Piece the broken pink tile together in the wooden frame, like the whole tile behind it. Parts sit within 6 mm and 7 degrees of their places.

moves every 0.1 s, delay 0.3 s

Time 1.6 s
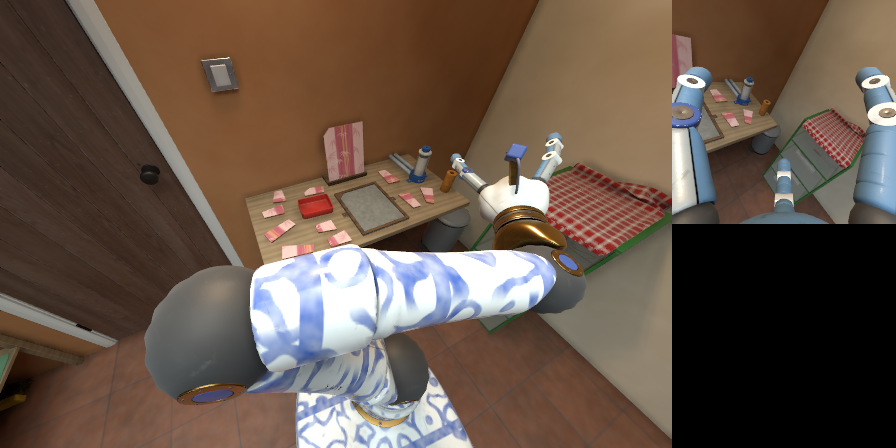C547 R578563343533508594594509466142t500418647i571541647m429541647e478548267

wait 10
R500501501499500500500
R498506504497498499500
R496514510492495498500
R493524515486492496500
R489533520481488494500
R484542522477483491500e524486497
R479549522473478488500e531484497
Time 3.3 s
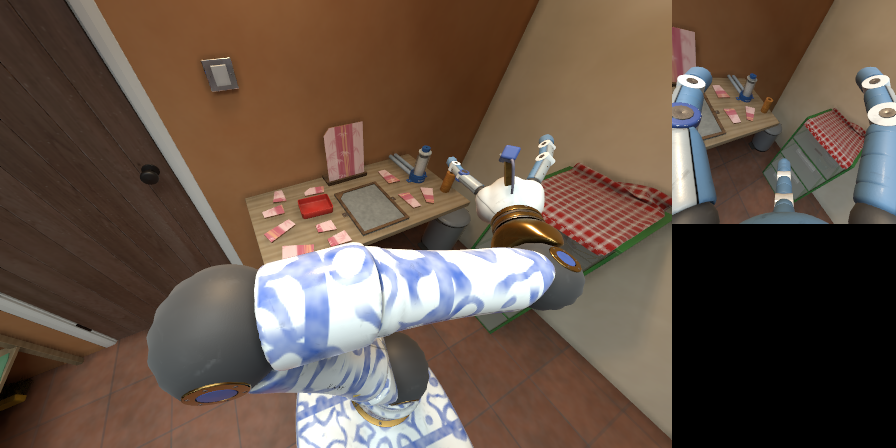C547 R577566345530512594595505469142t500418647i571541647m429541647e479547267

R474555520470472486500e535483499
R470559516468466483500e539483503
R468561511468461480500e543484507
R468559506470455477500
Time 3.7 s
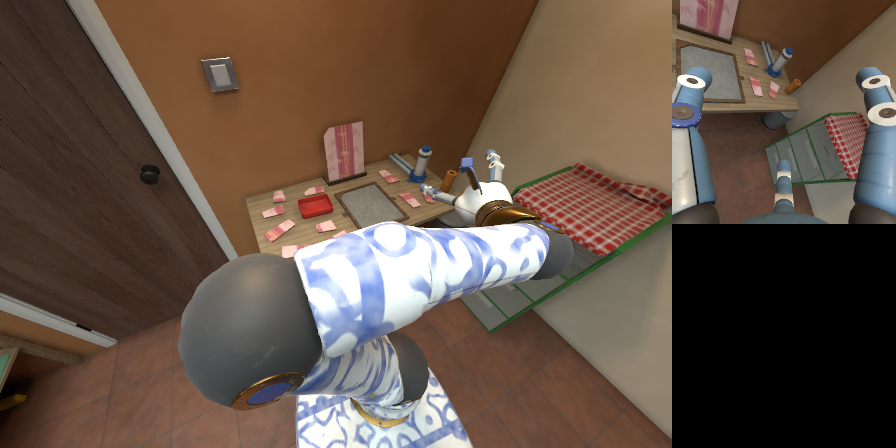C547 R570584354512540591599486493142t500418647i571541647m429541647e488542266

R469556502473448476500
R473551501476443475500
R477545503480439474500
R480538508485435474500
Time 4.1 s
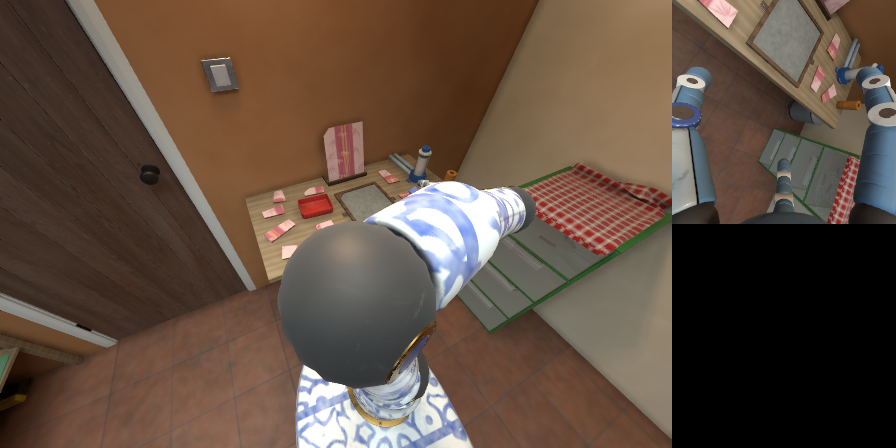C547 R556610358485576563578470555142t500418647i571541647m429541647e505535269

R481533516491433476500
R480527526495432478500
R477522536500432479500e536511539
R471517544504434481500e532515540
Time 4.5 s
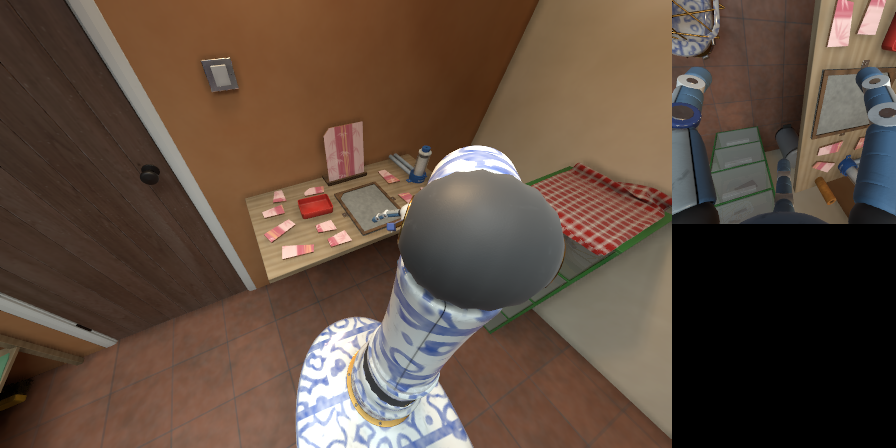C547 R545630358481596520493478597142t500418647i571541647m429541647e526533279

R463512549508437484500e526517540
R455508552511441487500e520519539
R449503551514446489500e516520537
R445499548515451491500e512520534
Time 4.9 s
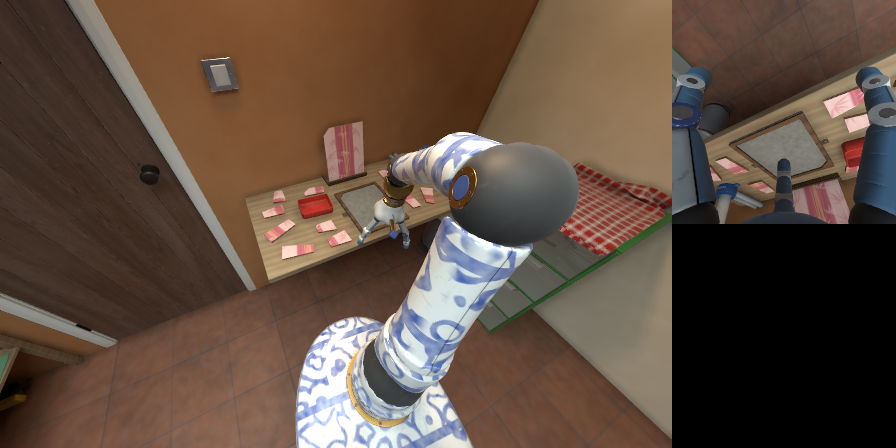C547 R537640369497600507417493555142t500418647i571541647m429541647e542537296

R444495542516457493500e508520531
R447493536516463495500e505519527
R452491529515469496500e503517523
R458490523513475497500e501514519
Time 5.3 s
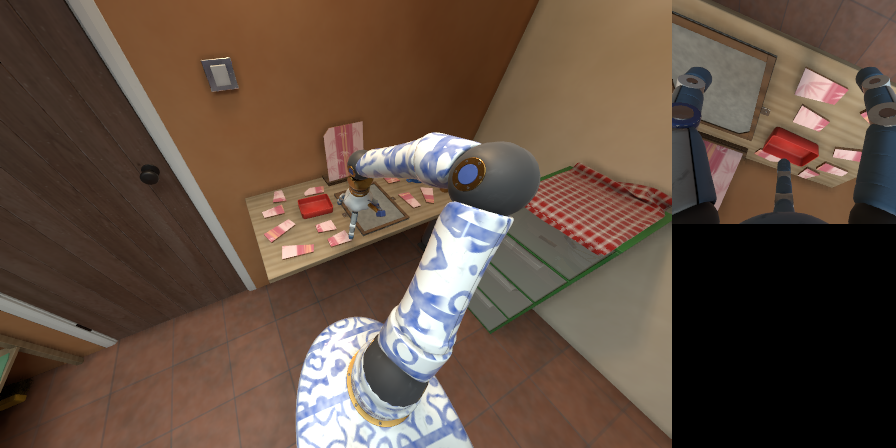C547 R514642394501596526406511466142t500418647i571541647m429541647e549546313

R467491518511482498500e500511514
R477493512508487499500e500508509
R487495506505492500500e501505505
R495498502
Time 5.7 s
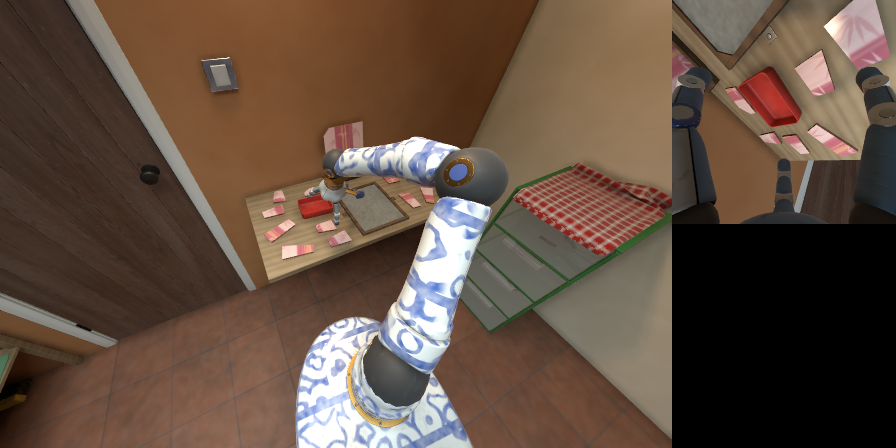C547 R493639407491590543433527431142t500418647i571541647m429541647e551554324

R500500500501500500500
hold
hold
hold
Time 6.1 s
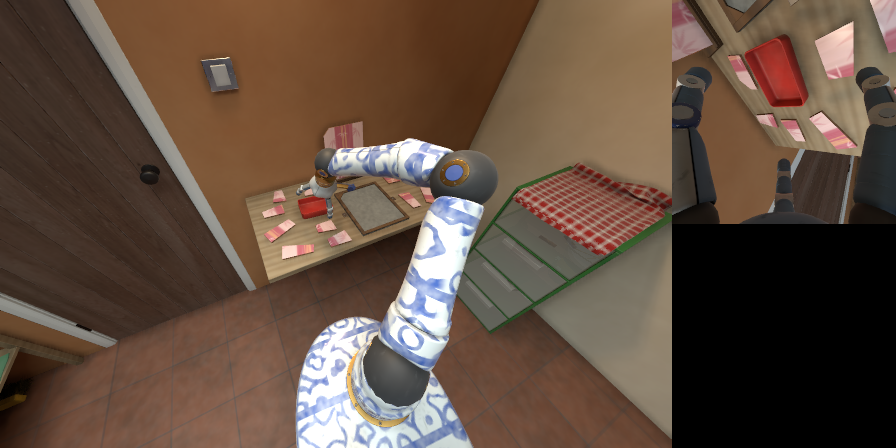C547 R486637411485586549443533425142t500418647i571541647m429541647e551557327

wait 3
Rt500504500i496498500m504498500
Rt500510500i491495500m509495500
Rt500512500i490494500m510494500
Rt500510500i491495500m509495500
Rt500507500i491495500m509495500
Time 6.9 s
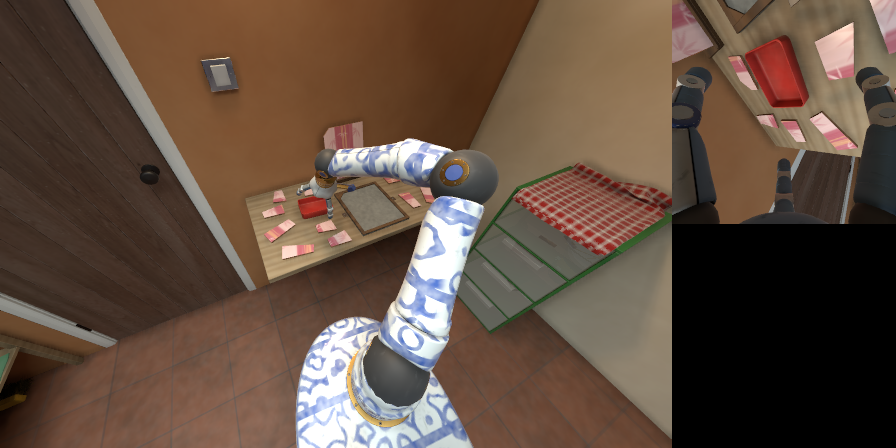C547 R486637411486586549442533425142t500418647i571541647m429541647e551556327

Rt500506500i491495500m509495500
Rt500505500i491495500m509495500
Rt500506500i491495500m509495500
Rt500507500i491494500m509494500
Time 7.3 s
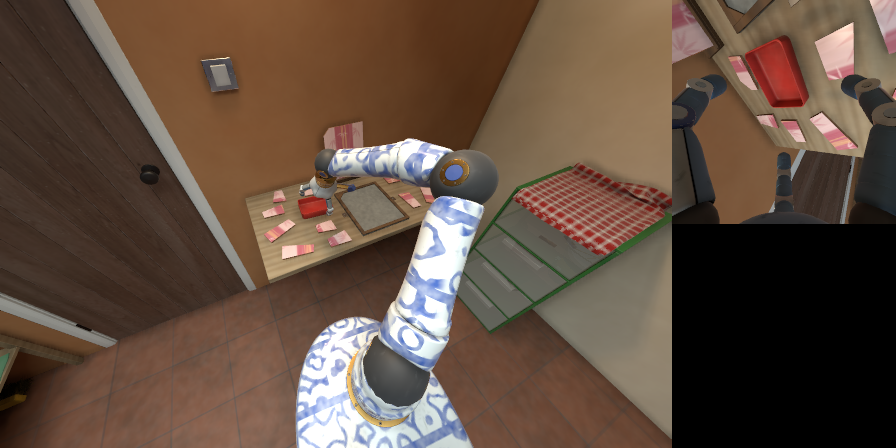C547 R486637411486586549442533425119t500432647i558534647m442534647e551556327

Rt500508500i491494500m509494500
Rt500508500i490494499m510494499
Rt500508500i490494495m510494495
Rt500508500i489494491m511494491
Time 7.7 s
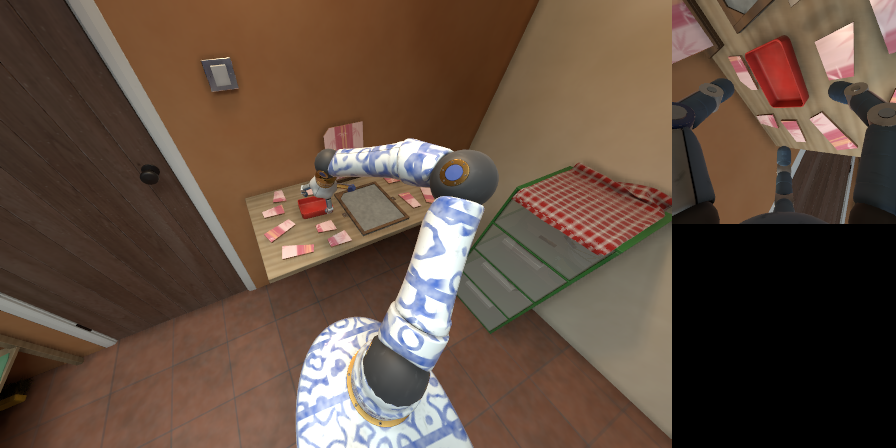C547 R486637411486586549442533425100t500438647i549528647m451528647e551556327

Rt500508500i489494487m511494487
Rt500510496i490495490m510495490
Rt500512491i497498494m503498494
Rt500512488i497498498m503498498
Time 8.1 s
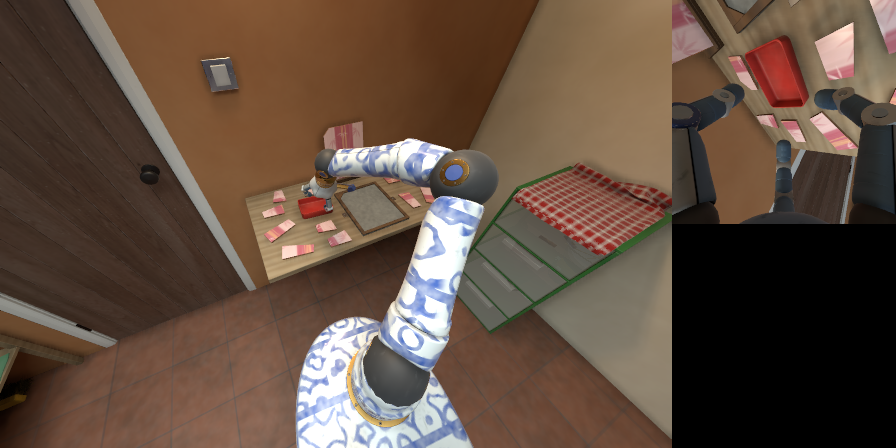C547 R486637411486586549442533425071t500450647i535520643m465520643e551556327

Rt500511489
Rt500508496i496498498m504498498
Rt500496503i499500500m501500500
Rt500498501
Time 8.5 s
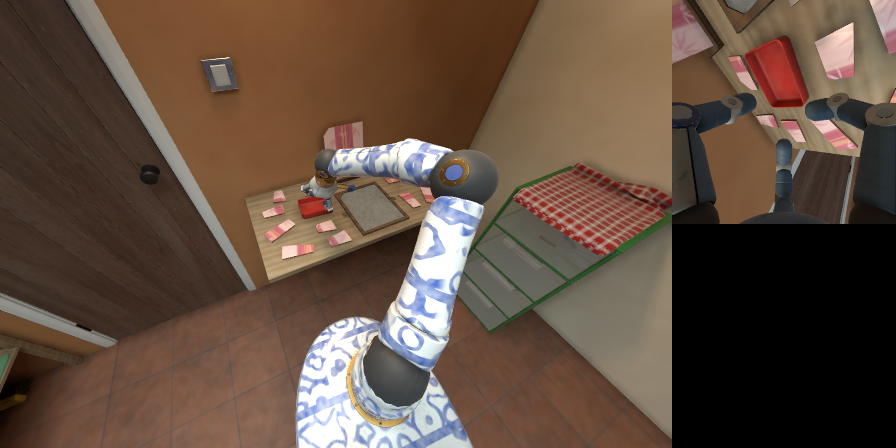C547 R486637411486586549442533425049t500464639i527515633m473515633e551556327

Rt500501497
Rt500505495
Rt500505497i494496497m506496497
Rt500499500i501500500m499500500
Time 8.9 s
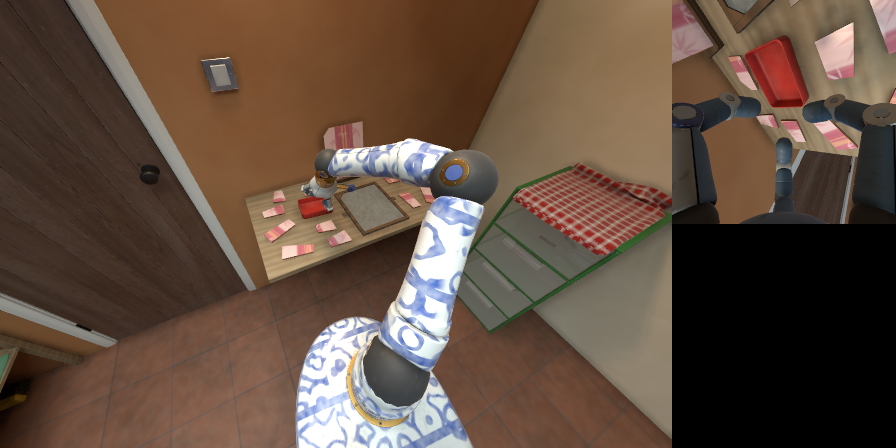C547 R486637411486586549442533425043t500467637i524514632m476514632e551556327

Rt500501500i501500500m499500500
hold
R500500500
R500502500499500500500
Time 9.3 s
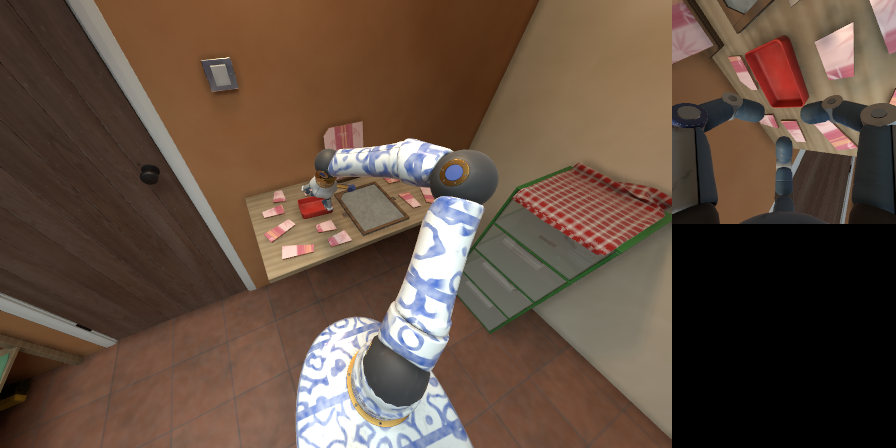C547 R486637411486586549442533425037t500471632i522513631m478513631e551556327

R500503500498500499500
R500505501497500499500
R500506500496500499500
R500507500495500499500
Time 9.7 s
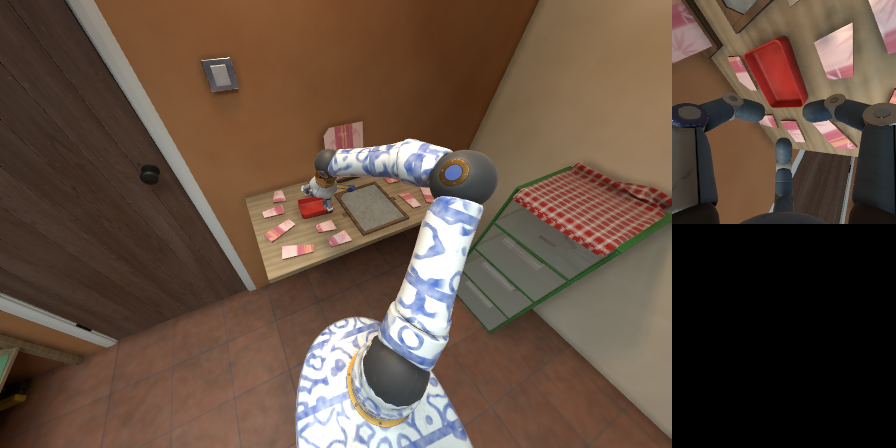C547 R486637411486586548442532425041t500471632i525514632m475514632e551557327

R499507500495500498500
R499509501494500498500
R499511501494500498500
R500512501493500498500
